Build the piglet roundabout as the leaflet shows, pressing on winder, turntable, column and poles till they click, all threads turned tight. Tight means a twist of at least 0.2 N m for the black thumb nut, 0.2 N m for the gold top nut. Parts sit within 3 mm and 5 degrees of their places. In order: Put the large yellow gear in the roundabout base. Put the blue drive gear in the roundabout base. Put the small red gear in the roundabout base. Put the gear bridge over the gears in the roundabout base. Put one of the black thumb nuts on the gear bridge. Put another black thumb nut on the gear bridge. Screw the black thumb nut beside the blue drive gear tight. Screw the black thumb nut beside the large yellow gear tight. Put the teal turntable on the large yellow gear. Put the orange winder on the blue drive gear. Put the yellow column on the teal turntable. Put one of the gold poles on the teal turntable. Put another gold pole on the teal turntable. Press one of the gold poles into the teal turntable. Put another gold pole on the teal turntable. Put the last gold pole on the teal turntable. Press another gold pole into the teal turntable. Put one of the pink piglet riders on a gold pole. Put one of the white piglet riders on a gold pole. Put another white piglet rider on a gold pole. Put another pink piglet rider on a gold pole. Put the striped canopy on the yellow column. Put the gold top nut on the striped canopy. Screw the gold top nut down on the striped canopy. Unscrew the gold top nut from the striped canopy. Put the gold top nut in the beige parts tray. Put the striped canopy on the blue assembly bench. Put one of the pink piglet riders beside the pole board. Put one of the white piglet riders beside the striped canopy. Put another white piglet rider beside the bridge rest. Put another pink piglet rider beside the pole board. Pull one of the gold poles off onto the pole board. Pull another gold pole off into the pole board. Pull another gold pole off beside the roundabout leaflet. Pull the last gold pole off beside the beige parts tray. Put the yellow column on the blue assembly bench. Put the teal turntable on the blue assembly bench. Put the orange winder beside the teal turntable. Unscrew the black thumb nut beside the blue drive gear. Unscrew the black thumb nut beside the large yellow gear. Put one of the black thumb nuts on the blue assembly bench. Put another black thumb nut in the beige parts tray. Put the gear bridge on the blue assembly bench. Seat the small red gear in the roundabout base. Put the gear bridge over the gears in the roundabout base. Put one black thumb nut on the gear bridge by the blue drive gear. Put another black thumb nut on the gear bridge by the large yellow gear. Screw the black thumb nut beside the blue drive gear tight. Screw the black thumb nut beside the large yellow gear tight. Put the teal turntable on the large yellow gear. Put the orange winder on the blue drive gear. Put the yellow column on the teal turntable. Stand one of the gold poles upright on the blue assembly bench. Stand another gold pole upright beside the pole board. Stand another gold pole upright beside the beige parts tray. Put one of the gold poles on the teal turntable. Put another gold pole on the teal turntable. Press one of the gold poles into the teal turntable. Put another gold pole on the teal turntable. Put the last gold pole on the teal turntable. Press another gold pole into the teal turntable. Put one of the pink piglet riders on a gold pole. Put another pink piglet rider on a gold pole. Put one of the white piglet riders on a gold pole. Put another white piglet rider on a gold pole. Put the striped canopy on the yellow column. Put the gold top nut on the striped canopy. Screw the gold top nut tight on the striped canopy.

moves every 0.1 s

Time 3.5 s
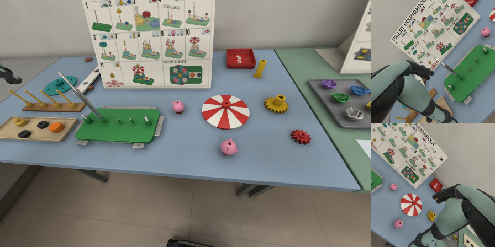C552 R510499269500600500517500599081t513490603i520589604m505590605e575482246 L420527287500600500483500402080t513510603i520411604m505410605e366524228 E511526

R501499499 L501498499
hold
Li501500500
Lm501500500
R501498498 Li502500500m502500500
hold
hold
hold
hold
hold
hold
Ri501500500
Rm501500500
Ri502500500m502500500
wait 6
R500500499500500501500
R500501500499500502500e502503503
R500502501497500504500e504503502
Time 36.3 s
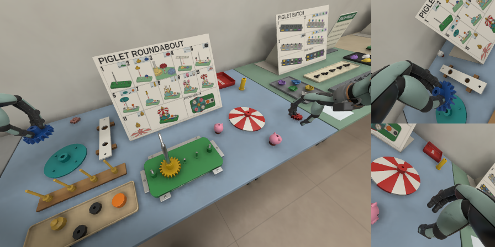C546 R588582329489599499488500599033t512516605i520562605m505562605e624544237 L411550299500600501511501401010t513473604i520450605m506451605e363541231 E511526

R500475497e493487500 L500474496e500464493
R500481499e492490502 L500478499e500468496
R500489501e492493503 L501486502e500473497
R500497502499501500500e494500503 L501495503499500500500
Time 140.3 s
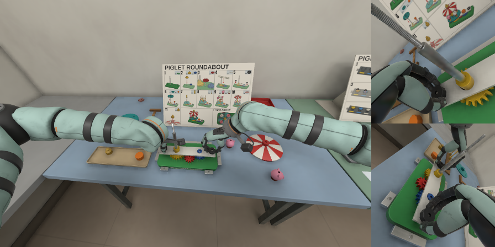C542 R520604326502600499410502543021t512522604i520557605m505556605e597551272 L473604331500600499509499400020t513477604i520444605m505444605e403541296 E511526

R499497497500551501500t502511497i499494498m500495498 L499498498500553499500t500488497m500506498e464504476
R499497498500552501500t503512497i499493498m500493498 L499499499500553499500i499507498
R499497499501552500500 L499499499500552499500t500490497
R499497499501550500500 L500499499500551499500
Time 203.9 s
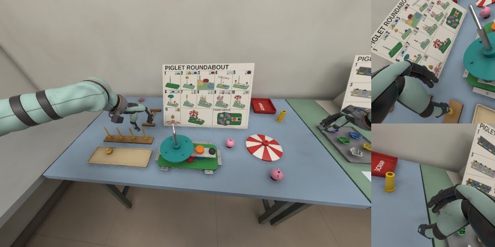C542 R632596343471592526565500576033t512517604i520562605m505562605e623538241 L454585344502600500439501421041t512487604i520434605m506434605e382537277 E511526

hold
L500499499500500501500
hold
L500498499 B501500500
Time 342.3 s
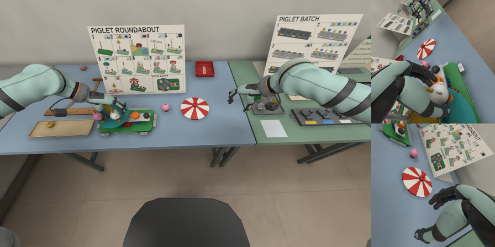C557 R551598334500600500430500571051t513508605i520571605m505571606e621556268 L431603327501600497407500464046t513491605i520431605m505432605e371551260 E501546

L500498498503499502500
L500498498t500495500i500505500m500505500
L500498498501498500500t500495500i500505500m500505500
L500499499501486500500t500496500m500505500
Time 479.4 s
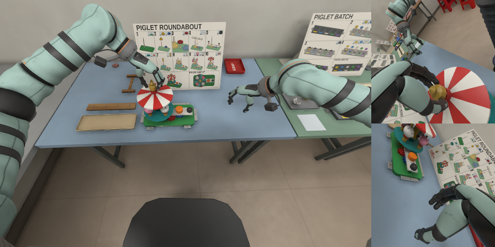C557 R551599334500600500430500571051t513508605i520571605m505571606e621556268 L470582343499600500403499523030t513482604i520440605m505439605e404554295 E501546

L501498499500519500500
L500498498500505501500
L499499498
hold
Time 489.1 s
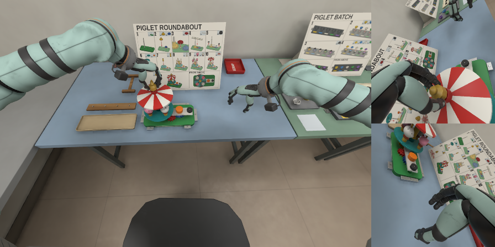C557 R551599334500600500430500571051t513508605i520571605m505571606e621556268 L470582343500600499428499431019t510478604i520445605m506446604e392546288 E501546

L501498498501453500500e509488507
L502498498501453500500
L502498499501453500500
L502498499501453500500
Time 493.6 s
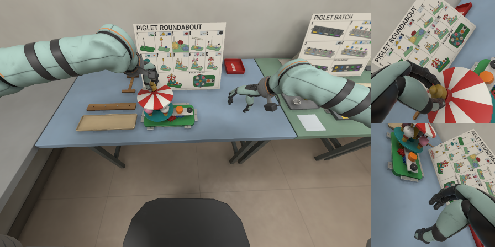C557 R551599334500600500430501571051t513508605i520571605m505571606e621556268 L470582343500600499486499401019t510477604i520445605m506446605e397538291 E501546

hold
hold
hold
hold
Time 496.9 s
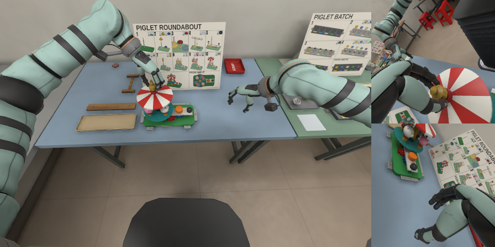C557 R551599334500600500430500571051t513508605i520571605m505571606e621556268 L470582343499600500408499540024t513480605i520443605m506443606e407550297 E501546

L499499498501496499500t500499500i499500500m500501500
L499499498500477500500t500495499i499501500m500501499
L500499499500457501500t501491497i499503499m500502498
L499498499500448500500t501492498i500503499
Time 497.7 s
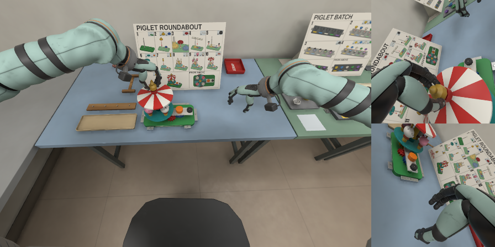C557 R551599334500600500430500571051t513508605i520571605m505571606e622556268 L470582343499600499435498424020t511477604i520444605m505445604e392544287 E501546

L502498498500446499500
L502497499501446500500t504487497i499506499m500504499
L502497499501446500500
L503497499501445500500
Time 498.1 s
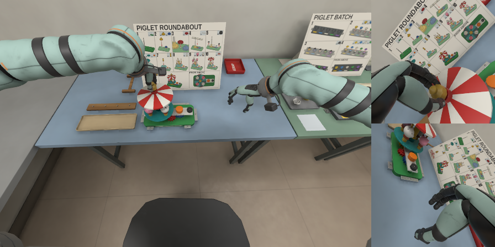C557 R551599334500600500430500571051t513508605i520571605m505571606e621556268 L470582343501600498512498401020t510477604i520444605m505445604e399535293 E501546

L503497500501449501500i499506498
L502497500501468502500
L501497500
hold
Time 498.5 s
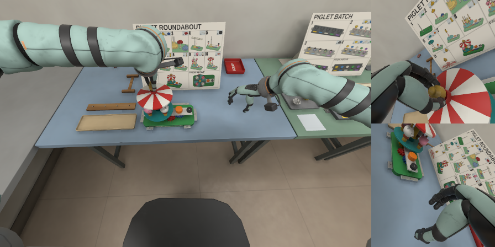C557 R550599334500600500430500571051t513508605i520571605m505571606e621556268 L470582343500600499548499412019t512477604i519445605m505445605e410527297 E501546

hold
hold
Lt502489497
Li500505499
L500497499t502490497i500504499
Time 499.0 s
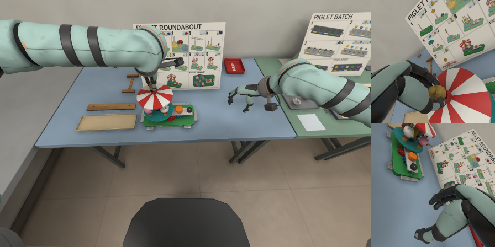C557 R551599334500600500430500571051t513508605i520571605m505571606e621556268 L470582343500600499548500412020t512477604i520445605m505445605e411527298 E501546

L500496499
L500496500
L500496500t501494499i499503500m501502500
Lt501493498i499503499m501503499
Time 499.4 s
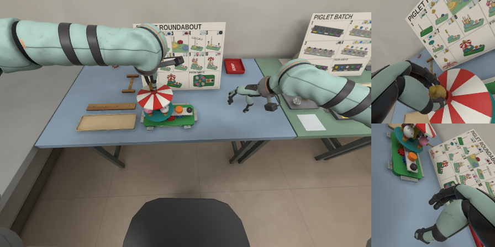C557 R551599334500600500430500571051t513508605i520571605m505571606e621556268 L470581343500600499548500412020t512477604i520444605m505444605e411527297 E501546

Lt501491498i499504499
L500498499t501490498m500504499
hold
L500497499
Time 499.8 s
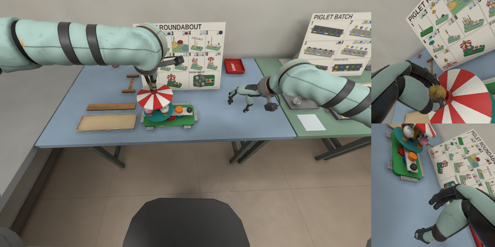C557 R551599334500600500430500571051t513508605i520571605m505571606e621556268 L470581343500600499548500412020t512477604i520444605m505444605e411527297 E501546

L500495499
L499493499t502492498
L499491499t501494499i499503499m500503499
L499492498
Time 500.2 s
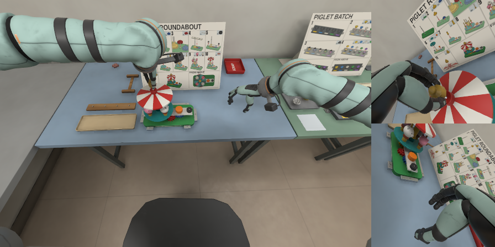C557 R550599334500600500430500571051t513508605i520571605m505571606e621556268 L470578343500600499548500412020t512477604i520444605m505444605e411525297 E501546

hold
hold
hold
L486497498
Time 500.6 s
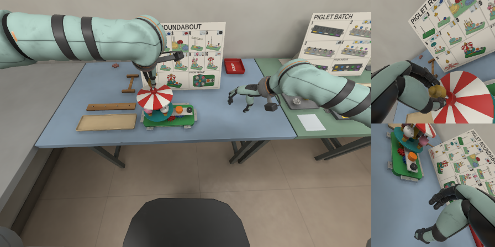C557 R550599334500600500430500571051t513508605i520571605m505571606e621556268 L469577343499600499548500412021t512477604i520444605m505444605e411525297 E501546

L470495496
L458496494500502499500
L451500493t500492498i500504499m500504499
L450508494500502500500t500491498i500505499
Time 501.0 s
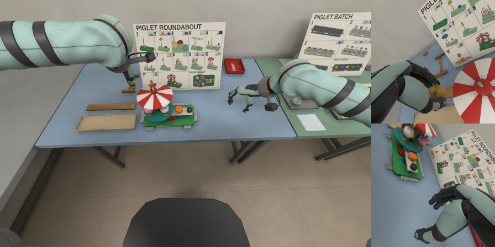C557 R551599334500600500430500571051t513508605i520571605m505571606e621556268 L450578341501600500546500411020t512477604i520444605m505444605e396526288 E501546

L453517495500502501500
L455523495500502501500i499505499m500505498
L457527495500502500500
L458528494500502500500
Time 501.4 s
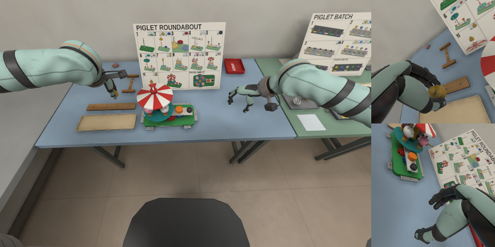C557 R551599334500600500430500571051t513508605i520571605m505571606e621556268 L431589339500600500543500410020t512477604i520444605m505444605e382532275 E501546

L457528494500502500500
L458528494500502500500
L458528495501502500500t501494498i499503499m500502499
L458528495501502500500
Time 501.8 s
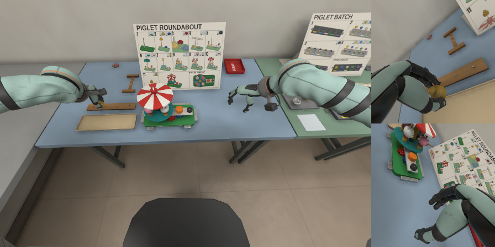C557 R551599334500600500430500571051t513508605i520571605m505571606e621556268 L412602338500600500540500408020t512477604i520444605m505444605e374535263 E501546

L458528494500502500500t501493498m500503499
L459528494500502500500t501491498i499504499m500504499
L461528495501502500500
L470526496
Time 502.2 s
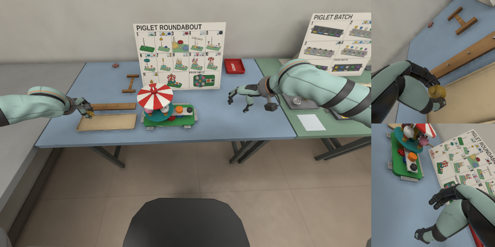C557 R551599334500600500430500571051t513508605i520571605m505571606e621556268 L394615336500600500537500407020t512477604i520444605m505444605e370537256 E501546

L481522497500501500500t501491498
L491512498t501493498
Lt500494499i500503499m500503499
hold
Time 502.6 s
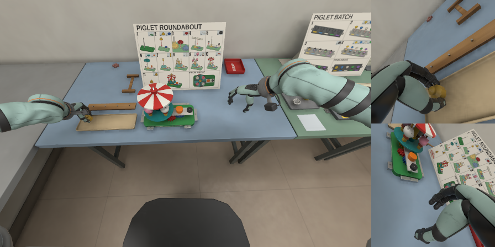C557 R551599334500600500430500571051t513508605i520571605m505571606e621556268 L391620335501600500536499407020t512477604i520444605m505444605e370539255 E501546

hold
hold
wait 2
L501498500
hold
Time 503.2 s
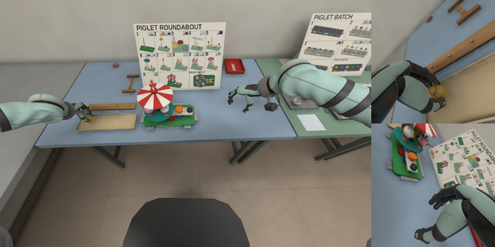C557 R551599334500600500430500571051t513508605i520571605m505571606e621556268 L391620336501600500536500407020t512477604i520444605m505444605e370539255 E501546

L501498499
hold
hold
L501504499500500502500
L501509498500500503500
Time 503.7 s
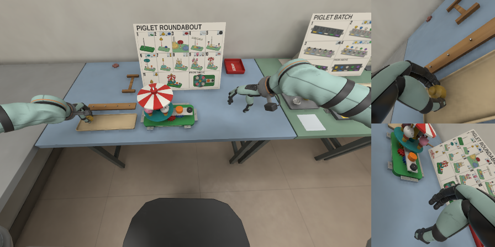C557 R551599334500600500430500571051t513508605i520571605m505571606e621556268 L391622335499600500536500407020t512477604i520444605m505444605e370540256 E501546

L500509498500499502500
L500506498499499502500
L501504499
L501503499500500500500
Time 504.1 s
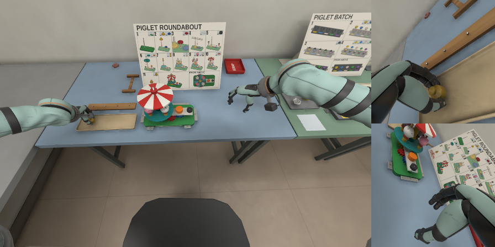C557 R551599334500600500430500571051t513508605i520571605m505571606e621556268 L391625335497600499537500407020t512477604i520444605m505444605e370542257 E501546

hold
hold
R481493501500499500500t500503500i500497500m500497500 Lt501495499
R461487503t500505500i500495500m500495500 Lt500498500i500501500m500501500
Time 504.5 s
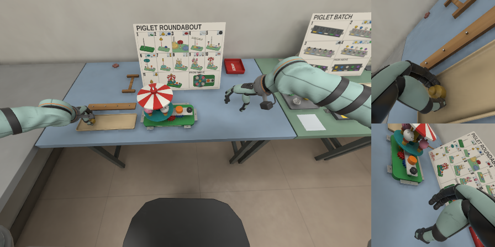C557 R545597335500600500429500571048t513509605i520569605m505570606e619556271 L391625335497600499537500407021t512477604i520444605m505444605e370543258 E501546

R453485504500498500500i500495500m500495500 L499498500t500501500i500499500m500499500
R452484504t500504500i500495500m500495500 Lt500501500i500498500m500498500
R452484504501498500500t500502500i500499500m500498499 Lt500502500i500498500m500498500
R451484503501498500500t500506499i499497500m500496499 L501496499t500502500i500497500m500497500
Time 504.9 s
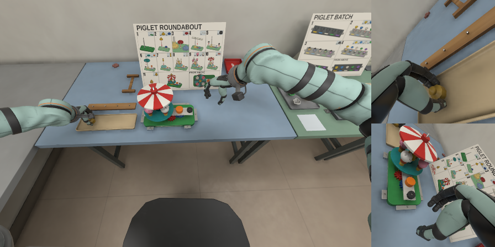C557 R523591337501600500427501569039t513513605i520565605m505565605e607556284 L391625335497600499537500407025t511479605i520442605m505442605e370542257 E501546

R451483503500498501500t499500500i500499500m500499500 L501487499t500506500i500494500m500494500
R452483504500498501500t500504500i500497500m500497500 L501477499t501506500i500495500
R453484504501498501500t500499500i501500500m500501500 L502473499t501504500
R453484504501498501500i500501500 L502474499
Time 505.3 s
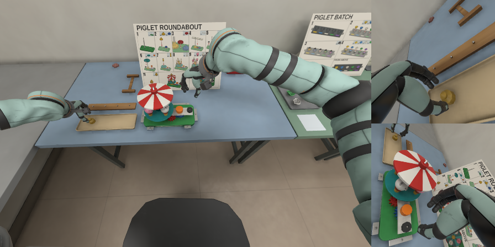C557 R502584339500600499425501567035t513516604i520563605m505563605e589553296 L392616335497600499537500407035t512485605i520437605m505437605e370538255 E501546

R452484504501498501500i500501500m500501500 L502484499
R452484504501498500500
R453484504501498500500 L501498499
R454485503501498501500
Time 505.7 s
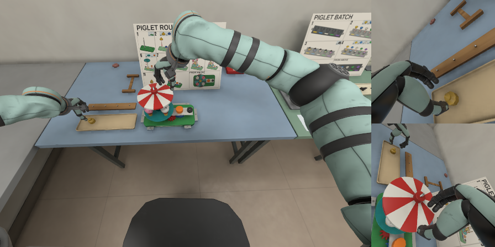C557 R480578342501600499423501564037t513515604i520564605m505564605e569548302 L392614335497600499537500407035t512485605i520437605m505436605e370537254 E501546

R463492502
R475499501501499501500
R489501501
hold
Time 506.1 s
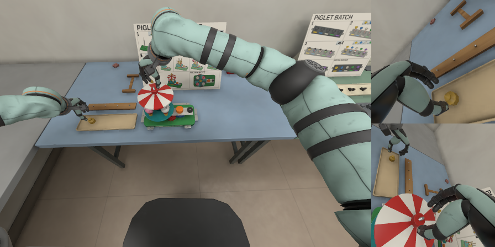C557 R471578343501600500422501563037t513515604i520564605m505564605e557547303 L392614335497600499537500407035t512485605i520437605m505436605e370537254 E501546

hold
hold
hold
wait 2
R502498499
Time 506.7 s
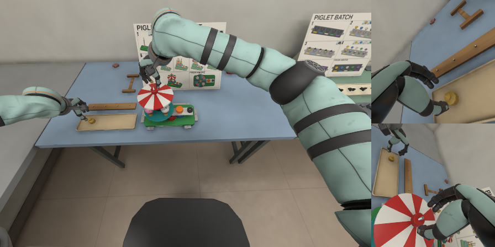C557 R471578343500600500423500563037t513515604i520564605m505564605e558547303 L392614335497600499537500407035t512485605i520437605m505436605e370537254 E501546

hold
hold
hold
R499509499
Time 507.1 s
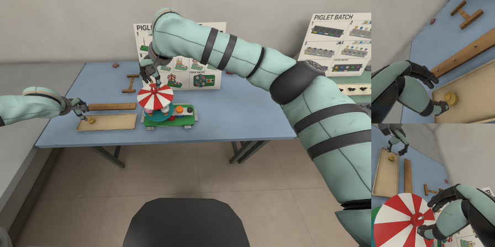C557 R471578343500600500423500563037t513515604i520564605m505564605e558547303 L392614335497600499537500407035t512485605i520437605m505436605e370537254 E501546

R498519499500499501500
R499519499
R501514499500500500500
R501507498
